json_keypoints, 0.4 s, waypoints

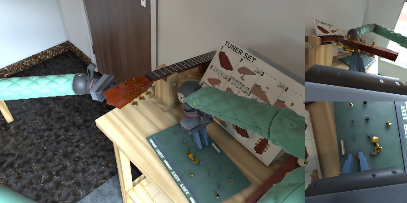R 723 -160 848, -22 -40 -89, -88 48 0, 19. L 729 170 973, 7 -98 17, -100 -7 0, 0. Base. Camera 73 -295 1719, 62 33 -71, 46 -89 -1
{"right": {"points": [749.6, -112.4, 954.8, 740.4, -169.7, 847.9, 706.1, -151.0, 848.0]}, "left": {"points": [721.4, 287.8, 952.4, 719.2, 169.2, 973.0, 739.1, 170.5, 973.1]}, "base": [0.0, 0.0, 0.000]}

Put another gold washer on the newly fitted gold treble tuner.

{"right": {"points": [748.6, -113.2, 953.2, 736.3, -168.8, 846.4, 708.1, -153.5, 846.5]}, "left": {"points": [721.4, 287.1, 953.6, 719.2, 168.8, 976.0, 739.2, 170.1, 976.0]}}
